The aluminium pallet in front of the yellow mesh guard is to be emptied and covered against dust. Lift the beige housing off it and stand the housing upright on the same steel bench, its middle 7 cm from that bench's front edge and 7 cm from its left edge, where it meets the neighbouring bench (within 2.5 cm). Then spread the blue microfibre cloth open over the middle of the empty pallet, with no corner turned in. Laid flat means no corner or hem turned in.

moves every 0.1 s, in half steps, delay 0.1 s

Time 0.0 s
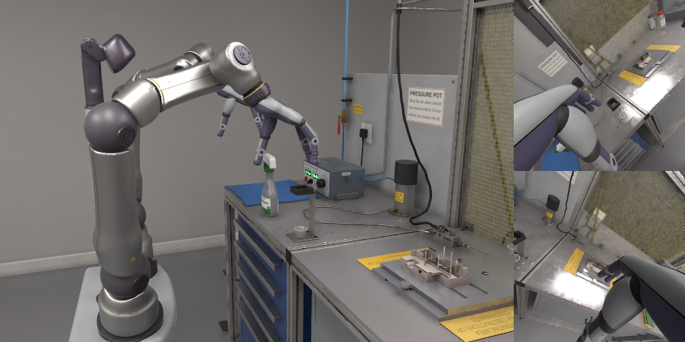C513 R515555510499600500599501513106t516488636i528615637m505616638r482616634 L487550595501600500401501487105t517512636i528385637m506384638r482384634

hold
Rt500498500i500503499m500501500
Rt500491496i501512494m500507496r500503498
Rt499482491i502521488m500516490r499508495
Rt502477485i503523483m500523484r498517489
Rt501481485i502516485m500521482r497524482
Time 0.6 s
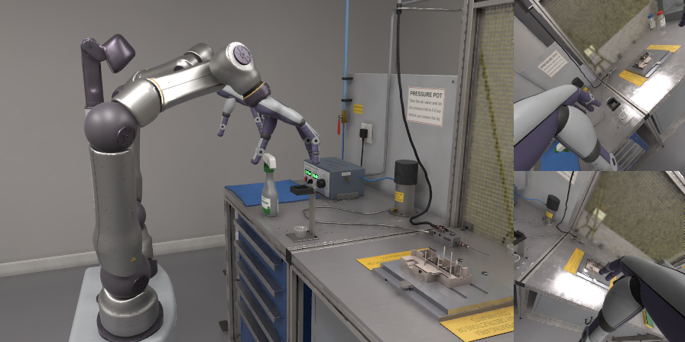C513 R515555510499600500599501513106t516479632i530626632m505623634r482619632 L487550595501600500401501487105t517512636i528385637m505384638r482384634

Rt503488489i501508491m500512489r498517486
Rt499495493i501505493m500507492
Rt498498497r499506494
Rt498500499i500501499m500501499r500503497
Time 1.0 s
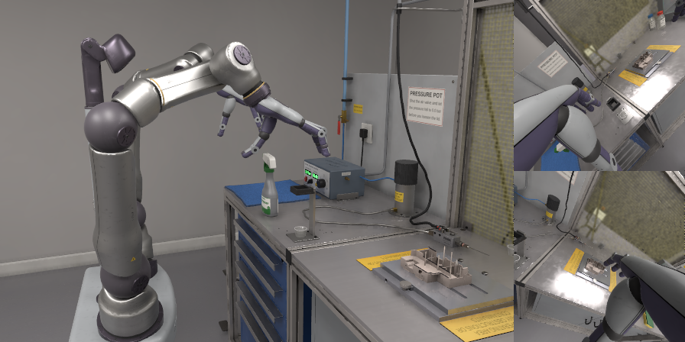C513 R515555510499600500599501513106t518460617i532643617m506643617r480641615 L487550595501600500401501487105t517512636i528385637m505384638r482384634

R511506500r500502498
R528516501501496498500i500500501r500500501
R549528502t500501501i500499501r500498502
R568538503499496497500t500504503i500497502m500499501r500496504
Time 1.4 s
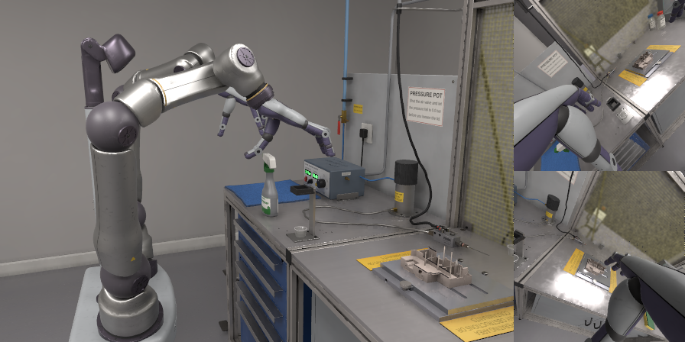C513 R519558510500600500599500514106t516460616i532644616m506645616r479644613 L487550595501600500401501487105t517512636i528385637m506384638r482384634

R584546503499494497500t500502502i499496504m500497503r500497503
R588550503499494497500t500502502i500496502m500498501r501495505
R592552505500494496500t500507505i500494504m500497502
R592550503500494496500t500504504i499495505m500496505r500496503
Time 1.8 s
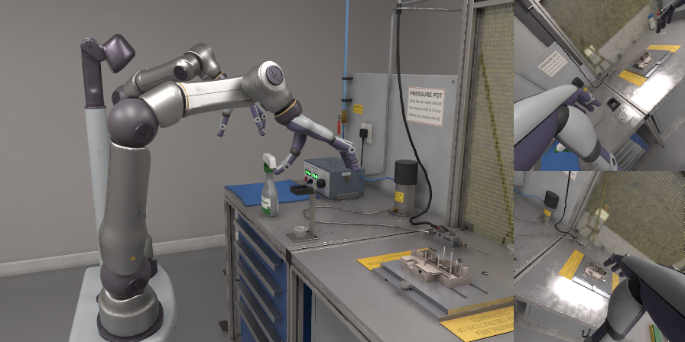C513 R537568511500600499598500519106t516462618i531639619m506642618r480639618 L487550595501600500401501487105t517512636i528385637m505384638r482384634

R591550502502494496500t500503503i500498503m500496504r500496503
R590550504502494496500t500502503i500497503m500496504
R592550505500494496500t500502503i499495504m500495504r500496504
R594552504500494496500t500503503m500495504r500496503
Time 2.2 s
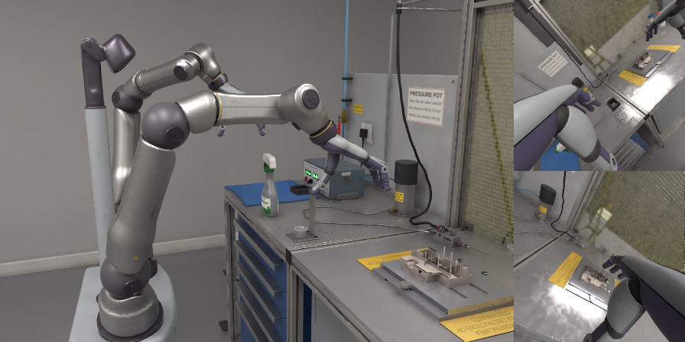C513 R555578512502600501597498523106t516467623i531636623m505638622r480635621 L487550595501600500401501487105t517512636i528385637m506384638r482384634

R592552503500494496500t500504502i499496504m500495504r501495504
R591550502500494496500i500496504m500495504
R592550505500494496500i499495504m500496504r500496503
R592552505502494496500t500502501i499495503m500496503r500496503
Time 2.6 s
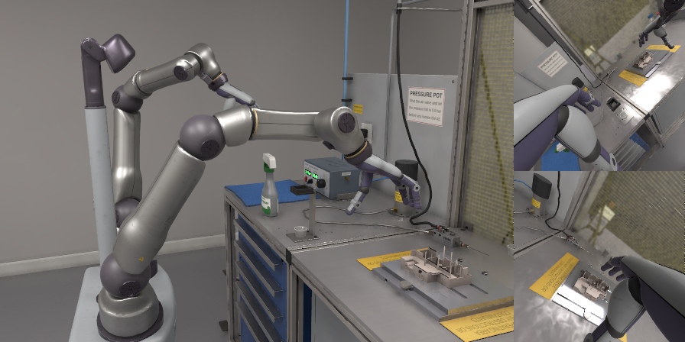C513 R575589513504600501596496528106t516471626i530630628m506632627r481630625 L487550595501600500401501487105t517512636i528385637m506384638r482384634

R585550504502494496500t500506505i499495503m500495504r500496503
R578544501500494496500t500504504i500497501m500499500r500496502
R563534501t500505502i499492503m500496501
R545524502501496498500t500500499i500499501m500497502r500499501
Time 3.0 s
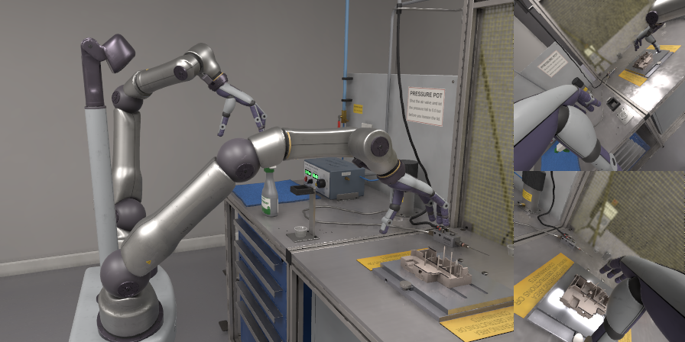C513 R595601514506600501594494533106t516477630i529623632m505627631r481625629 L487550595501600500401501487105t517512636i528385637m506384638r482384634

R523512501t500503501i500501500m500500501
Rt500510503i500497501m500498501
Rt500501501i500501500m500499501
Rt500503501i500498501m500498501
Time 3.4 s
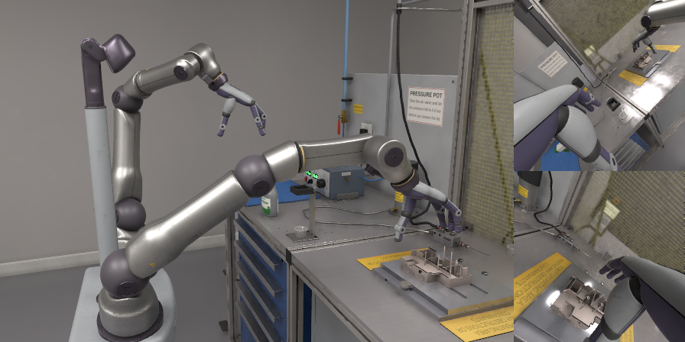C513 R600603514506600502594493534106t516483632i529620633m506625632r482624629 L487550595501600500401501487105t517512636i528385637m505384638r482384634

Rt500494498i500503499m500501500
R506510501t500498499m500500501
R514528504r500499500
R521546507500502500500
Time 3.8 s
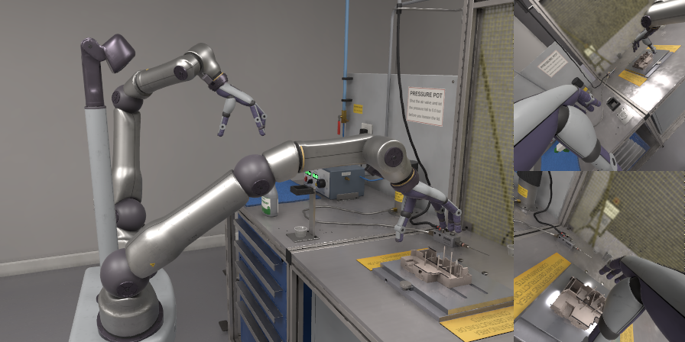C513 R601605515507600502594493534106t516480631i529622633m505624633r482624629 L487550595501600500401501487105t517512636i528385637m505384638r482384634

R523560508t500499499m500498500r500499501
R522566505499502502500t501500500i500499500m500498500r500499501
R516564503t500504501i500497501m500497500
R510552502t500499500i500501500m500501500
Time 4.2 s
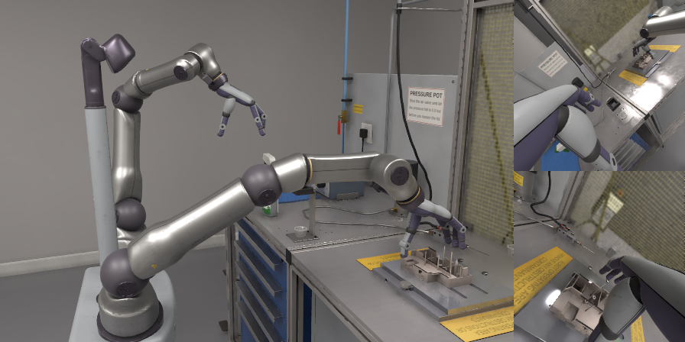C513 R605616516506600502594494533106t517480631i529623633m506622634r482623630 L487550595501600500401501487105t517512636i528385637m505384638r482384634

R506540502t500504502i500498501m500499501r500499500
R504526502t500510503i500494502m500497501
Rt500516504i499490503m500494501
Rt500498499i500501499m500501500
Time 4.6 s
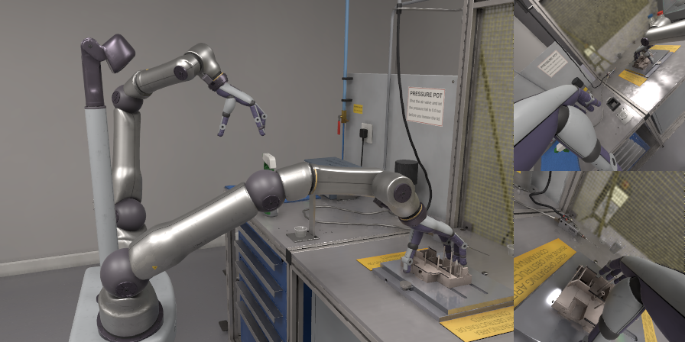C513 R606626516506600502594494532106t517488633i529618634m506620635r482622630 L487550595501600500401501487105t517512636i528385637m505384638r482384634

Rt500498500i500502500m500500501
Rt500501501i500500501m500499501r500498502
R500500500t500495500i500503500m500499502
Rt500499502i500498502m500494502r501493503
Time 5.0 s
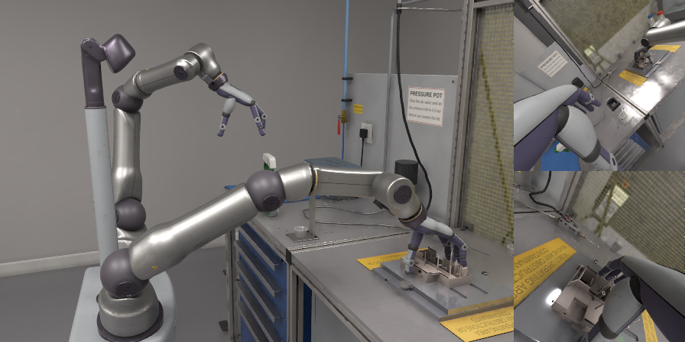C513 R606626516506600502594494532106t517489634i529618635m506619636r482621631 L487550595501600500401501487105t517512636i528385637m505384638r482384634

Rt500504502i499493503m500489502r501488502
Rt500511502i499488503m500488501r501487501
Rt500511501i499489501m500489500r501489500
Rt500505500i499490500m500490500r501489500
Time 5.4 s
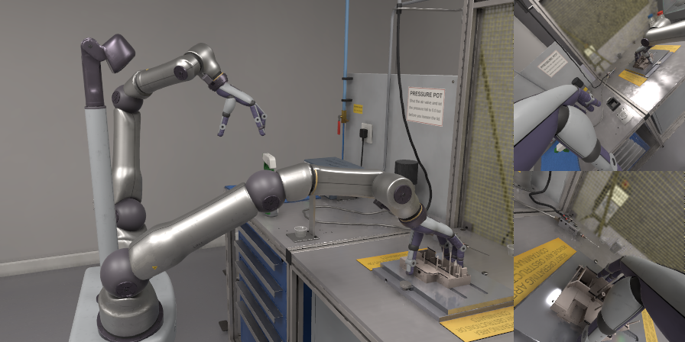C513 R606626516506600502594494532098t517494637i528609638m505608638r483608634 L487550595501600500401501487105t517512636i528385637m505384638r482384634

Ri500499500m500499500r500495500
Rt500511502i500499501r500499500
Rt499521503i500496502m500499500r500499500
Rt499524502i499490502m500496500
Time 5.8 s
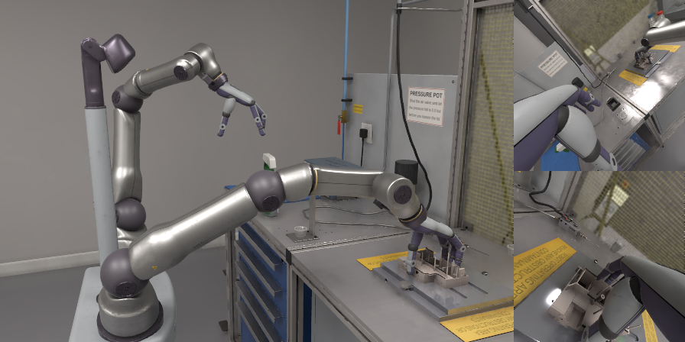C513 R606626516506600502594494532094t517495636i528607638m506606638r483605633 L487550595501600500401501487105t517512636i528385637m505384638r482384634

R494490498t499521501m500494500r500496501
R486474496i499488501m500493500
R472456499
R456446505
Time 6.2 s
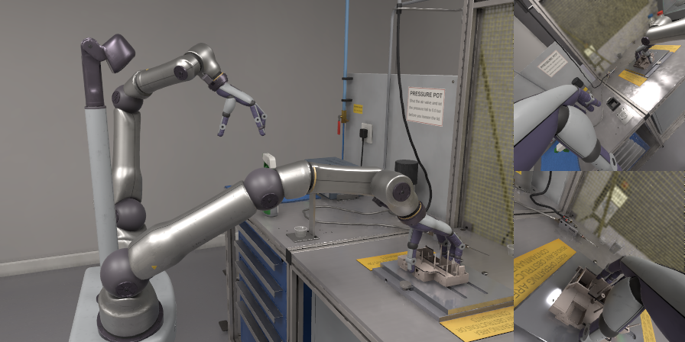C513 R604622516506600502594494532092t517497637i528606638m505605638r483605634 L487550595501600500401501487105t517512636i528385637m505384638r482384634

R440450518499502502500i499490501m500494500r500497500
R430466537
R424484550499500502500
R423498558498500504500
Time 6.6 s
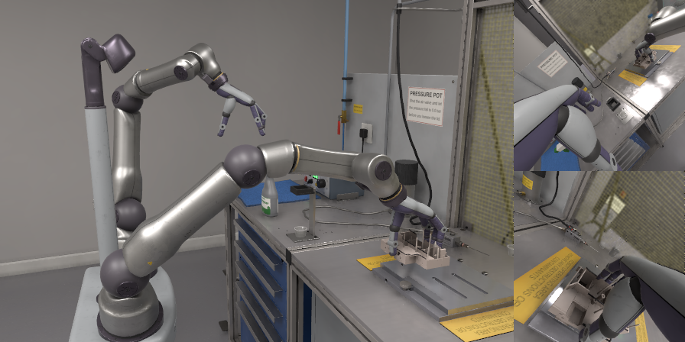C513 R593613520505600501595495532092t516497637i527605638m506605638r483605634 L487550595501600500401501487105t517512636i528385637m505384638r482384634

R419504565500500504500
R421506566
R422506564500500504500
R422508564
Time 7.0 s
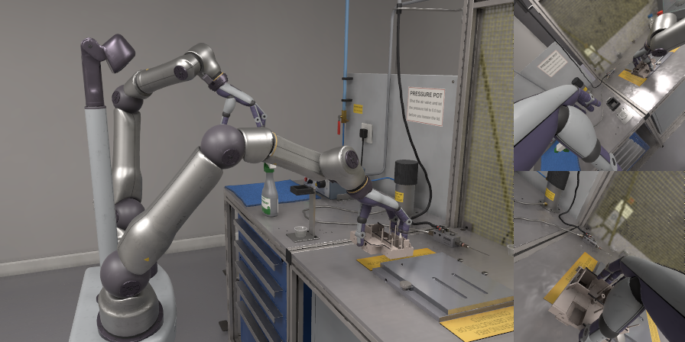C513 R573613535503600500595497532092t516497637i527606638m505605638r483605634 L487550595501600500401501487105t517512636i528385637m506384638r482384634

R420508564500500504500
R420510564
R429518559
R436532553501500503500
